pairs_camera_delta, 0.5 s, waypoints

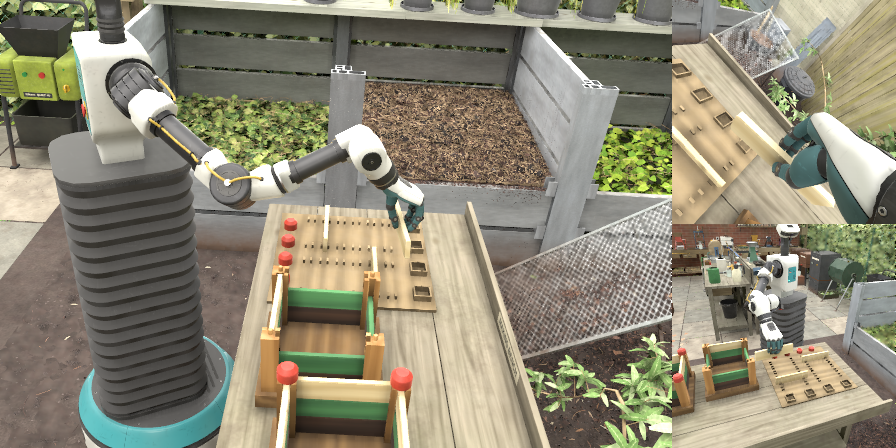R 154 -3 1488, -6 85 53, 96 -9 25, 7, tips 15 35 125, 21 59 126, 4 57 125, -13 53 122, -28 54 110. Base. Camera 1045, 5 -85 -53

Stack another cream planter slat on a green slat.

position x=+0 y=-1 z=+0 rotation rx=-0.2 ry=+0.7 rz=+0.4 grip=-7 thumb thumb_x=+1 thumb_y=+15 thumb_z=-5 index index_x=-1 index_y=-9 index_z=-3 middle middle_x=+0 middle_y=-4 middle_z=-2 ring ring_x=+1 ring_y=-3 ring_z=-1 little little_x=+0 little_y=+1 little_z=+0 | base forward=-49 left=-68 turn_left=-4.0
